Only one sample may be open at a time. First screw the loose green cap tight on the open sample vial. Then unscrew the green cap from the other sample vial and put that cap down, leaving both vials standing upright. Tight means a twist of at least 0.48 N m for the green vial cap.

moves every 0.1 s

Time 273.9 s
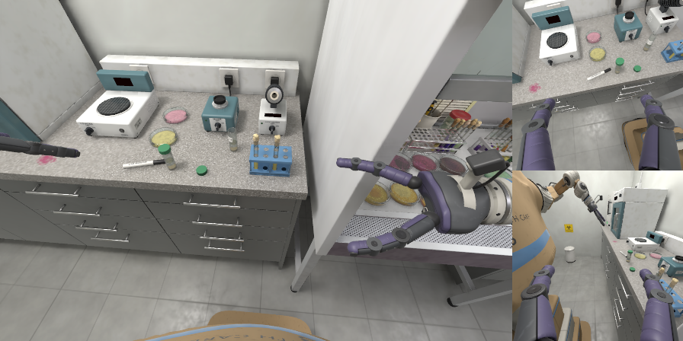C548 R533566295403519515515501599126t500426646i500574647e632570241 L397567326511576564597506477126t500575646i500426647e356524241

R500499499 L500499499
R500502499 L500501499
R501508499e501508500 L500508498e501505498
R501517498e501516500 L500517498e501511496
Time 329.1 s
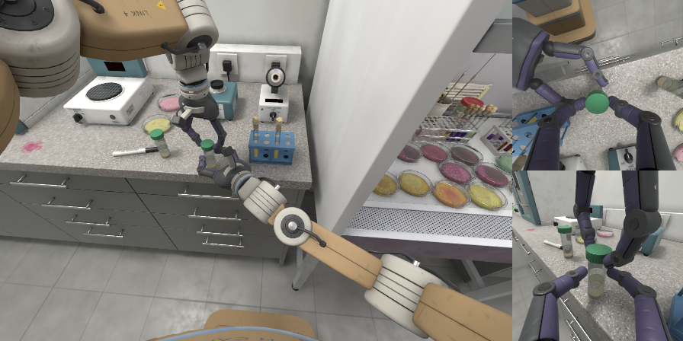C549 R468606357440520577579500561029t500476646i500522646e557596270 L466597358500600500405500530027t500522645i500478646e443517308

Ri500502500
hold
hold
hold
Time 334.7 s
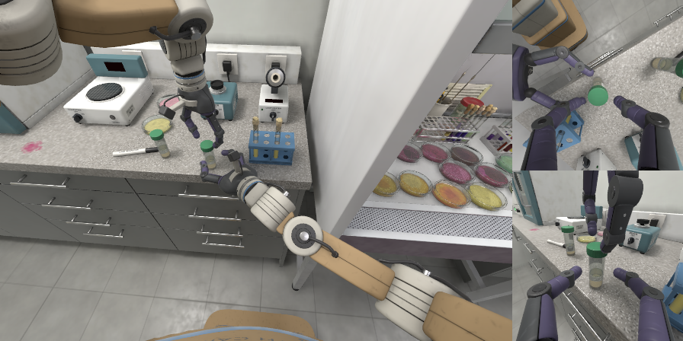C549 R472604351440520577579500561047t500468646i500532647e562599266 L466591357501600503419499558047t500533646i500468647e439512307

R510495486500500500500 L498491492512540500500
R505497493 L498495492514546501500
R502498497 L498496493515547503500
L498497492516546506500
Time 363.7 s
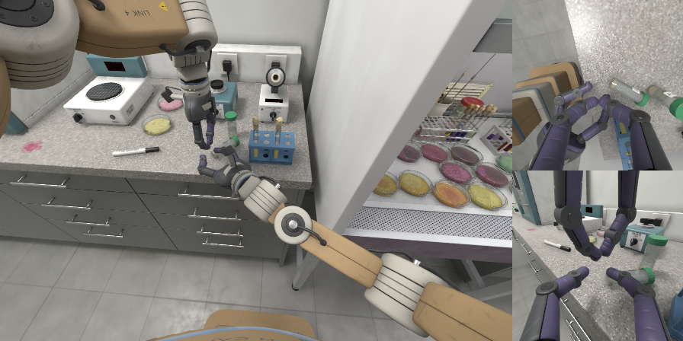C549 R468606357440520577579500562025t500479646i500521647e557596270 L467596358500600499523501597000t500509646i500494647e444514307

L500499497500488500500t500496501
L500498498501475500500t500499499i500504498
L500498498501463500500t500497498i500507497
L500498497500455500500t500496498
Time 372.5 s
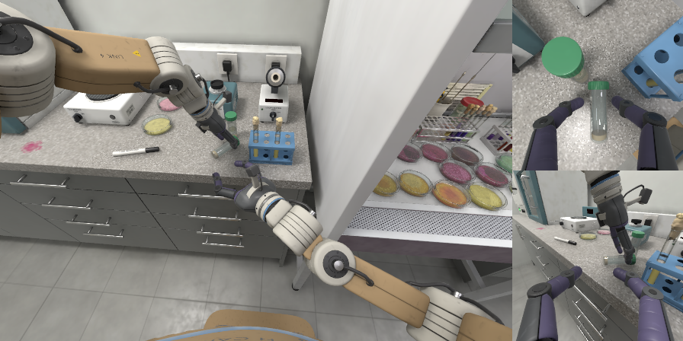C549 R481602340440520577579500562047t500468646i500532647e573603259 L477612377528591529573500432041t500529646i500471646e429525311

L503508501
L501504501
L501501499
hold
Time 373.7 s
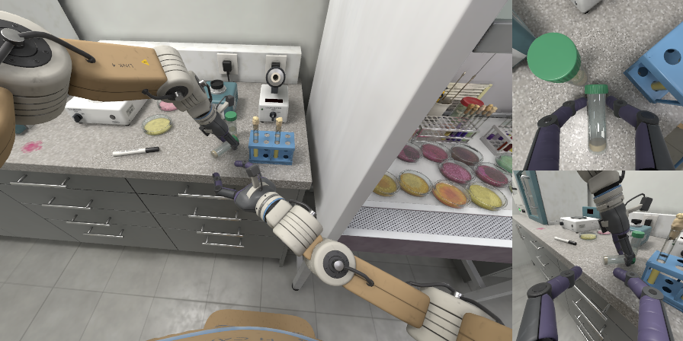C549 R481602340440520577579500562047t500468646i500532647e573603259 L478615378528591530573500432026t500520646i500477647e431528312

Lt500497498i500506498
hold
Lt500495499i500506499
hold
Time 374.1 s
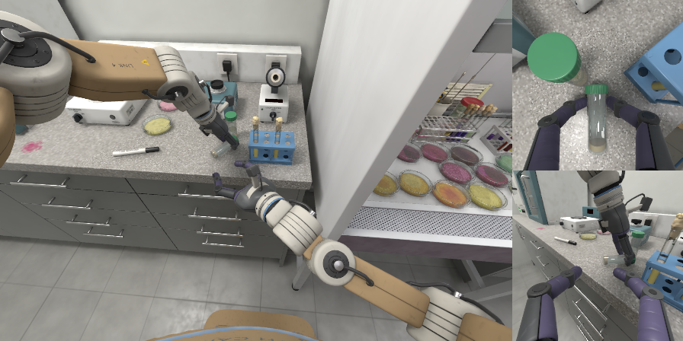C549 R481602340440520577579500562047t500468646i500532647e573603259 L478615378528591530573500432025t500520645i500478646e431528312

hold
L499494496503501497500i500507498
L498489493507501494500
L494483490511500490500
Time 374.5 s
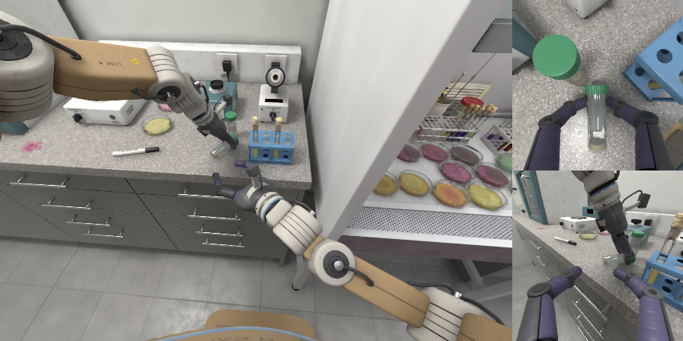C549 R481602339440520577579500562047t500468646i500532647e573603259 L477613377532589534573500431025t500519646i500478646e425526311

L492480487514500487500
L489481484515500485500
L488483483515500485500
L485486481516501485500
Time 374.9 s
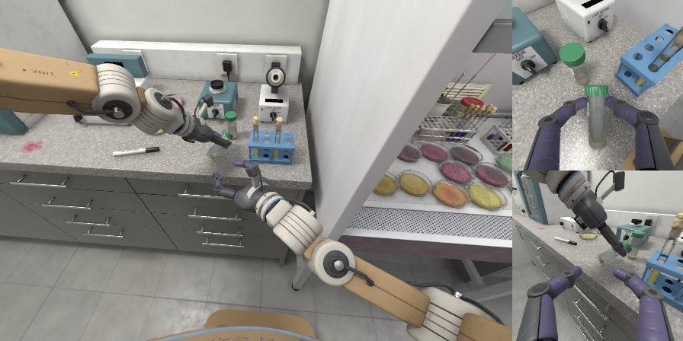C549 R481602340440520577579500562047t500468646i500532647e573603259 L474605372548572551573500432025t500520646i500478646e402525306

L485490481516501485500
L485493482515500486500e462523481
L486496483513500487500e483507490
L491496489509501491500e500494499
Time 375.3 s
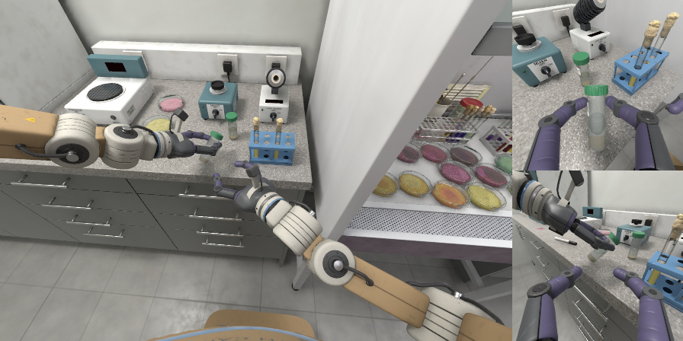C548 R481603340440520577579500562047t500468646i500532647e574603260 L468602365559549564573500432025t500520646i500478646e388531299

L496497495504501496500e504494502
hold
hold
hold
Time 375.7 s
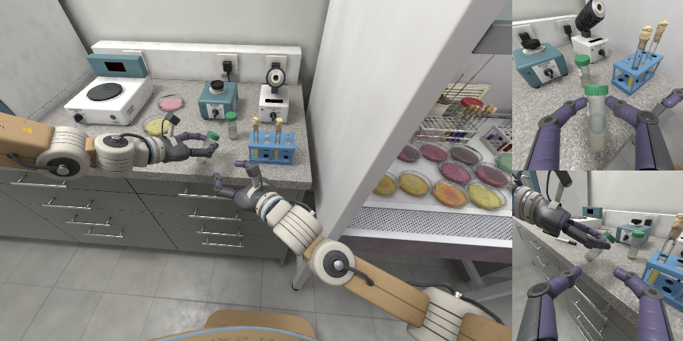C549 R481602340440520577579500562047t500468646i500532647e573603259 L466601364562544565573499431025t500520646i500478646e388529300

hold
hold
hold
hold
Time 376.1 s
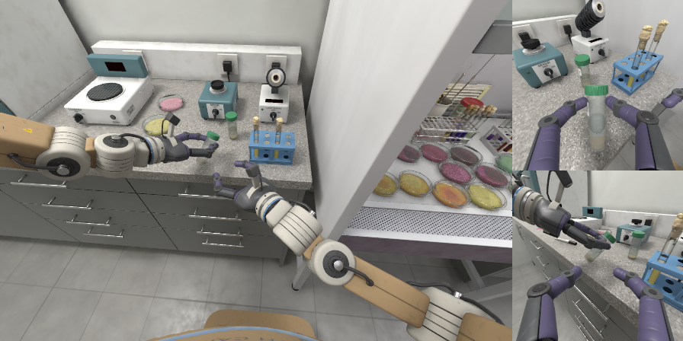C549 R481602340440520577579500562047t500468646i500532647e573603259 L466601364562544565573499431025t500520646i500478646e388529300

L502499499
hold
L502498499
hold
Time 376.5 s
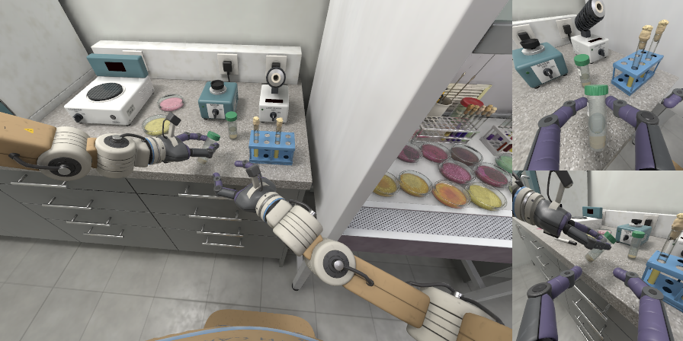C549 R481602340440520577579500562047t500468646i500532647e573603259 L467601364562544565573499431025t500520646i500478646e388529300

hold
Rt500492500i500507500 L500498494500496500500
R500499499t500491500i500508500 L499498488499492501500e496505497
R497501501500498500500 L499498486499490502500e492507496
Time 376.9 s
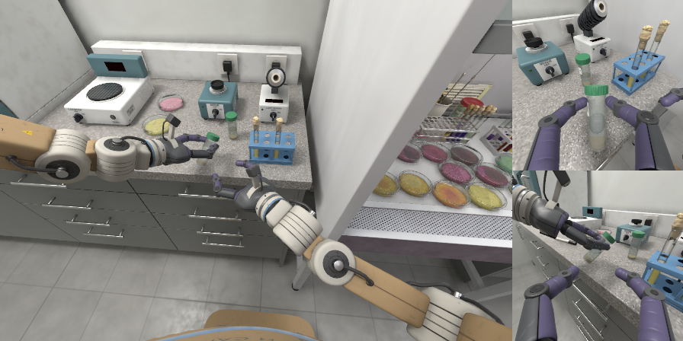C549 R481602340440520577579500562058t500462646i500536647e573603259 L466601362558545568576499435025t500520646i500478646e387530299

R492503504501497500500 L499498487499490502500e495509497
R486506509501494501500 L501498492
R482510512501492501500 L501499496
R483508512501493501500 L501498499500500500500
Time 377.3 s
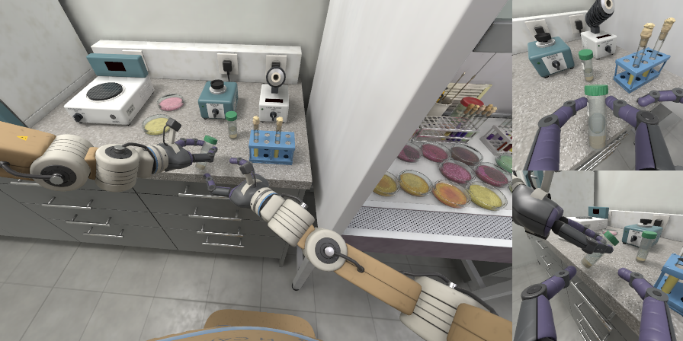C548 R475605343434519572574500567063t500459646i500539647e571601264 L466601359551547572582500442025t500520646i500478646e386532298

R484506512501495501500
R486504511
R487502511
R488502511
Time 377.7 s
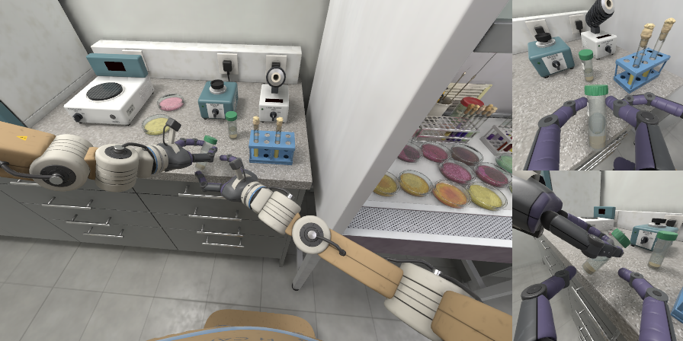C549 R469608349431518570571500571064t500459646i500539647e565599268 L466601359551547572582500443025t500520646i500478646e386532298

R488502511
R490501509
R492500507
R497499504
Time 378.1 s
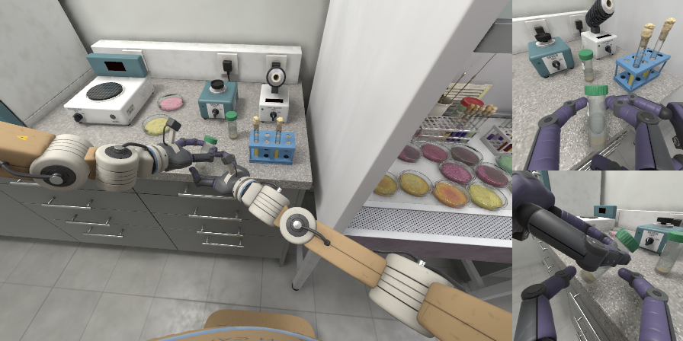C549 R464609353430518570571500571064t500459646i500539647e559596270 L466601359551547572582500443025t500520646i500478646e386532298

hold
hold
hold
hold
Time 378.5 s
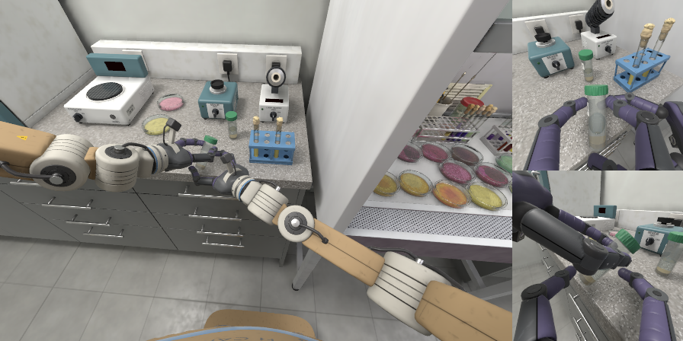C549 R464609354431518570571500571064t500459646i500539647e558596271 L466601359551547572582500442025t500520646i500478646e386532298

R501499500t500512500i500488500
R503499502
R504498503t500512500i500488500
R505498504t500503499i500495499
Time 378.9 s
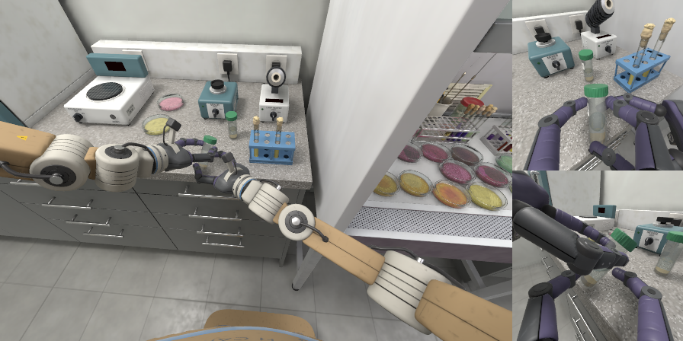C549 R465609355431518570571500571041t500471646i500529647e559595271 L466601359551547572582500443025t500520646i500478646e386532298

R504498504t500507498i500490497
R504498503t500511497i500484495
R504498503t500512497i500484495e502495506
R505498503t500510498i500487497
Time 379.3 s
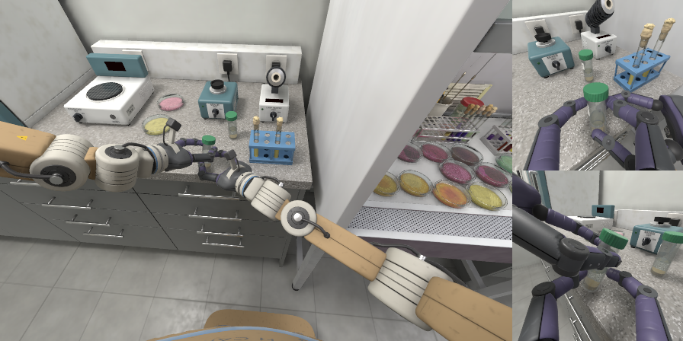C549 R466609357431518570571500571026t500477645i500520645e559595272 L466601359551547572582500442025t500520646i500478646e386532298

R505498504i500489497
R505499504t500508498i500492498
R504498503t500505499i500496499
R504498503t500503499i500498500
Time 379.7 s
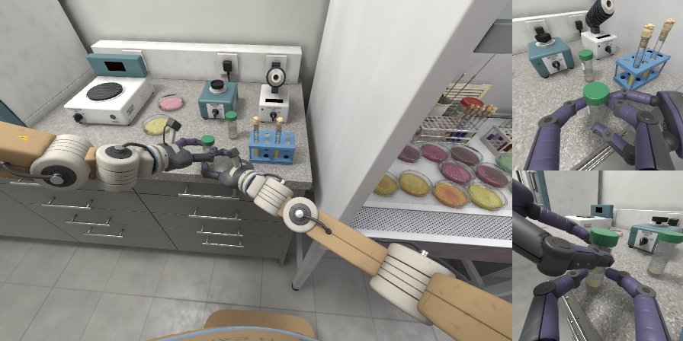C549 R467609358430518570571500571024t500478645i500518645e560594273 L466601359551547572582500443025t500520646i500478646e386532298

Rt500502500i500500501
R502498500t500501500i500501501
Ri500502500 Lt500497499i500506498
Rt500500499 Li500505499
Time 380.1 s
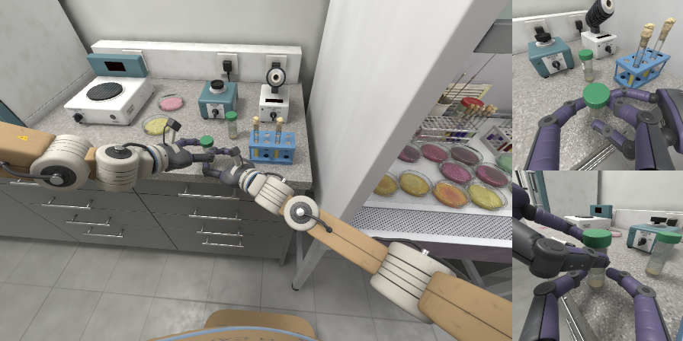C549 R468609359431518570571500571026t500477646i500520646e560594274 L466601359551547572582500442025t500520646i500478646e386532298

Rt500499500
Rt500501500
Ri500500501
Rt500499501i500502501
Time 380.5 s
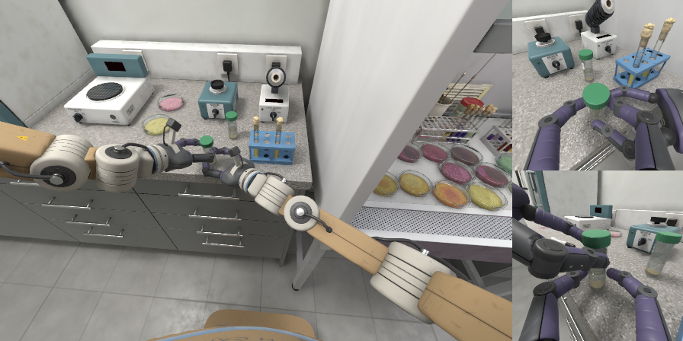C549 R468609359431518570571500571027t500478646i500521646e560594274 L466601359551547572582500442025t500520646i500478646e386532298

Ri500502501
R501500498 L501500499
R501502498 L501502499
R501503498 L501503499
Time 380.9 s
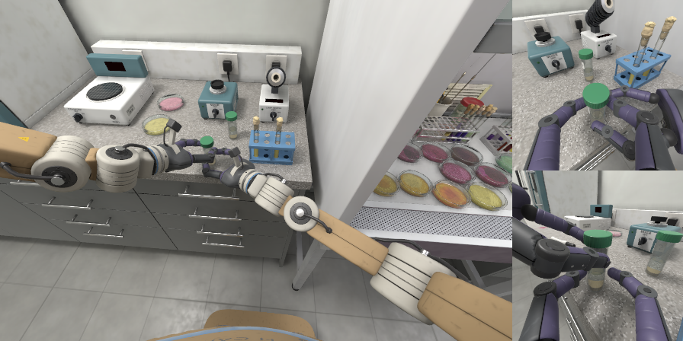C549 R468610359431518570571500571030t500476646i500523647e560594273 L466602359551547572582500442025t500520646i500478646e386532298

R501502499 L501503498e504501503
R501501499 L501502498e505498504
R501500498 L501501499
R500500498 L501501499
